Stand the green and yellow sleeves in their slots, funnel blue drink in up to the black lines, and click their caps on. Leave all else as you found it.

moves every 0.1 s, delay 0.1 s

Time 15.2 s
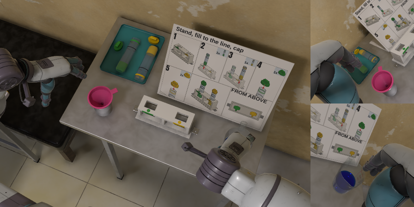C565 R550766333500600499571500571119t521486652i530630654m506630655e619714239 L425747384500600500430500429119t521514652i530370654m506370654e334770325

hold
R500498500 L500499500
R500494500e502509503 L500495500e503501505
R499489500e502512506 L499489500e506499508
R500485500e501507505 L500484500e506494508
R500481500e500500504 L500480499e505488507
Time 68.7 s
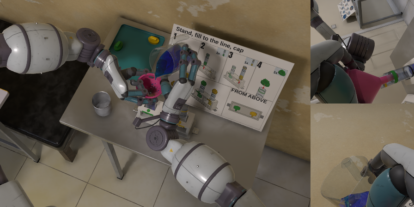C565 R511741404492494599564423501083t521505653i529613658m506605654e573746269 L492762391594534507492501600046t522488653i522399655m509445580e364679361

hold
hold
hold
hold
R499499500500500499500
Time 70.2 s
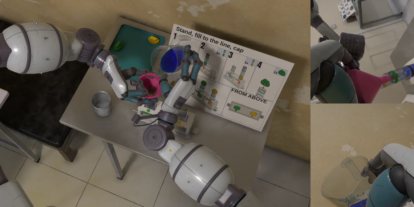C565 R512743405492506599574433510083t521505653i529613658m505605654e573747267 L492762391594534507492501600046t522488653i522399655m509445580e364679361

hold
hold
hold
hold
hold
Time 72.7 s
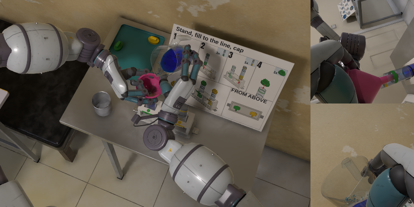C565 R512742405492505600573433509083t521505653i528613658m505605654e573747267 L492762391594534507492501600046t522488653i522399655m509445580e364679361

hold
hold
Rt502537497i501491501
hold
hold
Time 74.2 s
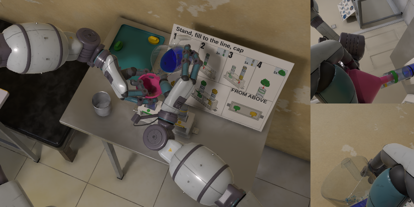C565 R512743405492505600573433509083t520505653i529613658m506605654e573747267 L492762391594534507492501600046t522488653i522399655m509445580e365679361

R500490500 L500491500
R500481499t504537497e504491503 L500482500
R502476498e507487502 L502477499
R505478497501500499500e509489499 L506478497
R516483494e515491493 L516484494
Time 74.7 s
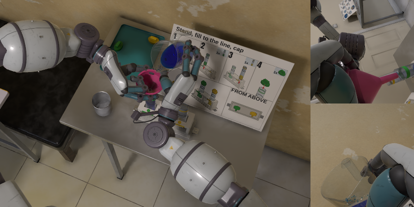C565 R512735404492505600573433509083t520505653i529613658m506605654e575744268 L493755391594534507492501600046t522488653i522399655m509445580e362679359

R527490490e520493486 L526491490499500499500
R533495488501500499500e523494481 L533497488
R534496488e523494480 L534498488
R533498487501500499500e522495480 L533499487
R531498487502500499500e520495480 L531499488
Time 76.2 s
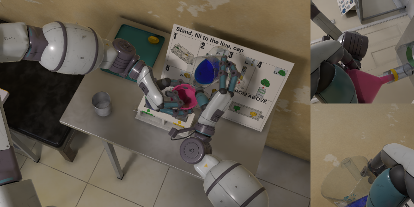C565 R539742394492501600570429506083t522505653i529613658m506605654e590748248 L520762381594533507492502600046t522488653i522399655m509445580e386672371

hold
hold
hold
hold
hold
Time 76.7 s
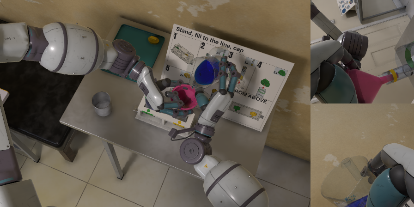C565 R539742394492501600570429506083t522505653i529613658m506605654e590748248 L520762381594533507492502600046t522488653i522399655m509445580e386673371

hold
Lt499492500
hold
hold
hold
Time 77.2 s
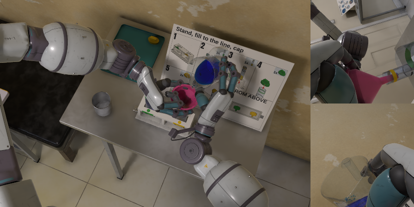C565 R539742394492501600570429506083t522505653i529613658m506605654e590748248 L520762381594533507492502600046t521488653i522399655m509445580e386673371

Lt501491500i501509500m500500499
hold
hold
R500498499500501500500 L500499500500503500500i500509499
R499497497 L500499500500506500500
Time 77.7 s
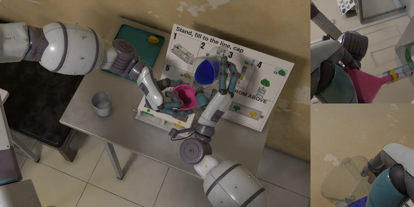C565 R539742394492501600570429506083t522505653i529613658m506605654e590748248 L520762381594533506493502600046t521488653i522399655m509445579e386673371

R499498497500501500500e501497500 L500500499500508500500
R500499497 L500501499500509500500
R500498499500501500500 L501500500500507500500t501493500i501506500
L501500500500505500500m500500501
Lt501494500i501505500m500500502
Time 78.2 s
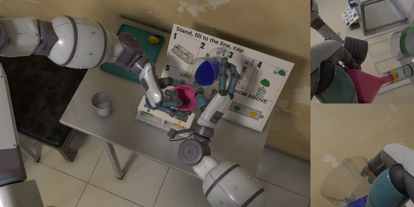C565 R539741393494502600570429505083t522505653i529613658m506605654e590748248 L520762380594533493506502600046t521488653i521399655m509445579e393671374

Li500506500m500500503
Lt500492500i500507500m500500501
Lt500491500i500508500m500500499
Lt500490500i501510500
Lm500500498
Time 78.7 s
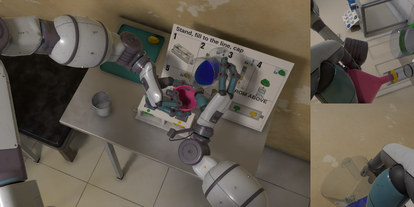C565 R539741393494501600570429505083t522505653i529613658m506605654e590748248 L520762380594533492508502600046t521487653i521398655m509445580e395671374

hold
hold
hold
hold
hold
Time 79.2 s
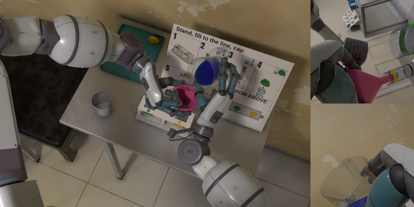C565 R539741393494501600570429505083t522505653i529613658m506605654e590748248 L520762380594533492508502600045t521488653i521399655m509445579e394671374

hold
hold
R500499499502500497500
R500499499503500495500
R500498499504499495500
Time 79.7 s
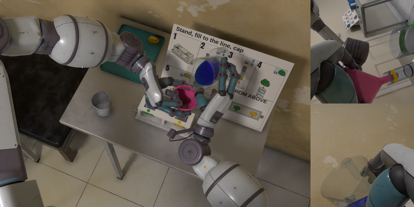C565 R539741393495499600568427503083t522505653i529613658m506605654e590748248 L520762380594533492508502600045t521488653i521399655m509445579e394671374

R499497499504499495500
R499498499504500496500
R500498500503500497500
R500499500502500498500
R500498500
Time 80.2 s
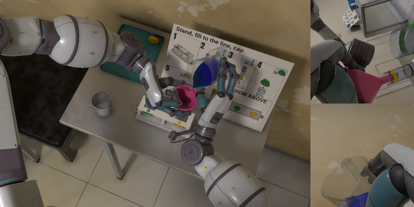C565 R539740393494494600563422499083t522505653i529613658m506605654e590748249 L520762380594533492508502600045t521488653i521399655m509445579e394671374

hold
R500499500501500499500t502538496i500487501m500488498
hold
hold
hold
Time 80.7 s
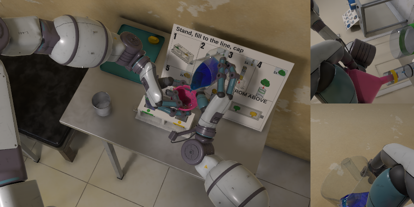C565 R539740393494493600562421498083t521505653i529613658m505604654e590748249 L520762380594533492508502600045t521488653i521399655m509445579e394671374

hold
hold
R500499499501500499500
R500498499502500498500e501496502
Re501496503
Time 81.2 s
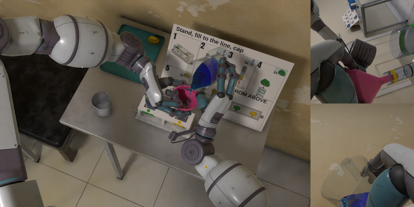C565 R539740392494492599561421498083t521505653i529613658m505605654e590748249 L520762380594533492508502600045t521488653i521399655m509445579e394671374

hold
R499501500
hold
hold
hold
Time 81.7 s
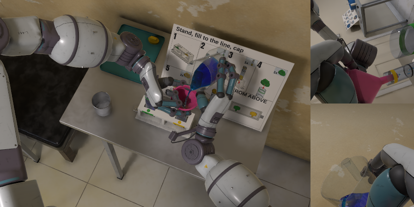C565 R538739393494491599560420497083t521505653i529613658m505604654e590747250 L520762380594533492508502600045t521488653i521399655m509445579e394671374

hold
R500499500501500499500
R500498499501500498500
hold
Lt501491499i500509499
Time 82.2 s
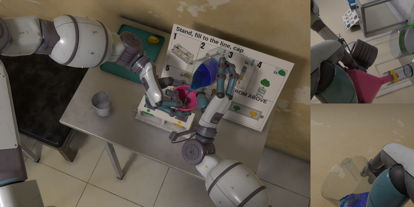C565 R539739392493491599559419496083t521505653i529613658m505604654e590746250 L520762380594533492508502600045t521488653i521399655m509445579e394671374

R500500500501500500500
hold
Lt501493500i501506500
Lt501494500i501505500m500500501
Lt501495500i501504500m500500502
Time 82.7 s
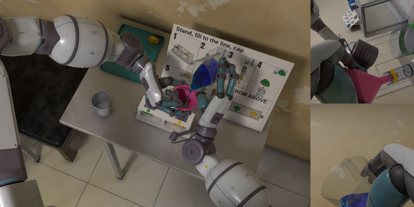C565 R539739392493490599559419496083t521505653i529613658m505605654e590747250 L520762380594533492508502600046t522488653i521399655m509445579e394671374

Lt500496500i500503500m500500504
Lm500501505
Li500504500
R500499500 Lt500493500i501507500
Lt500492500i501508500m500499498
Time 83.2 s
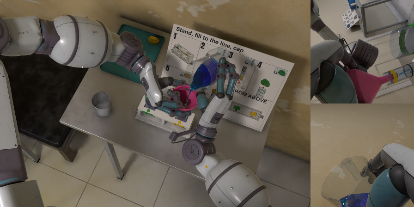C565 R539739392493490599559419496083t521505653i529613658m505605654e590747250 L520762380594533492508502600046t522488653i521398655m509446585e394671374

Lm500500497
Lm500500497
Lm500499497
Lm500499498
Lt500493500i500507500
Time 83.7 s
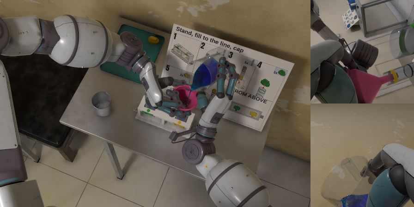C565 R539739392493490599559419496083t521505653i529613658m505605654e590747250 L520762380594533492508502600046t522488653i522399655m509445581e394671374

Li500506500
Lm500500501
hold
R499499500500500499500
hold
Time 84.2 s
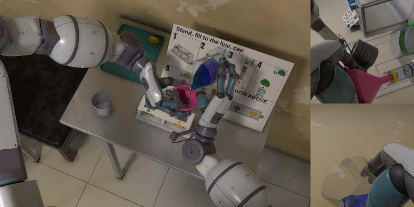C565 R538739392493490599559419496083t521505653i529613658m505605654e590747250 L520762380594533492508502600046t522488653i521398655m509444581e394671374

Li501507500
hold
Lm500500499
Lt500492500i500508500
hold
